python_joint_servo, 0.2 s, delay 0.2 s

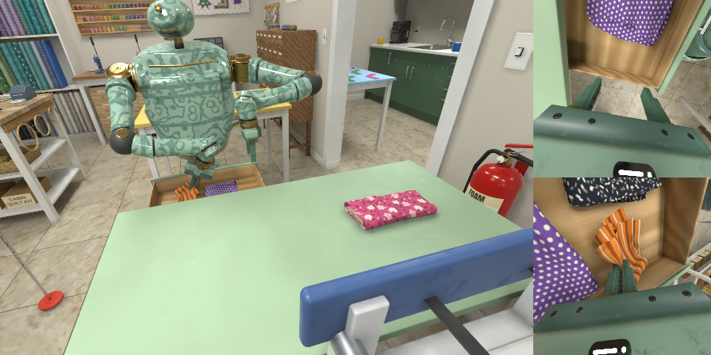R joints 70 4 -103 95 120 -133 150, 305 -52 753, -15 -46 -87, -1 -88 47, 4. L joints 84 56 -93 137 104 -103 24, 338 206 874, 1 0 -100, -100 0 -1, 70. Torso joints 288. Base. Camera 1294 47 1338, -84 19 -51, 25 97 -5
right.servo_j([1.213, 0.072, -1.804, 1.655, 2.092, -2.328, 2.613])
right.gripper.move(0.004)
left.servo_j([1.470, 0.984, -1.629, 2.397, 1.823, -1.803, 0.420])
left.gripper.move(0.070)
torso.move(0.288)
base.move(0.000, 0.000, 0.000)

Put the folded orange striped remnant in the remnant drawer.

right.servo_j([1.202, -0.026, -1.842, 1.520, 2.116, -2.340, 2.609])
right.gripper.move(0.006)
left.servo_j([1.470, 0.984, -1.629, 2.397, 1.823, -1.804, 0.421])
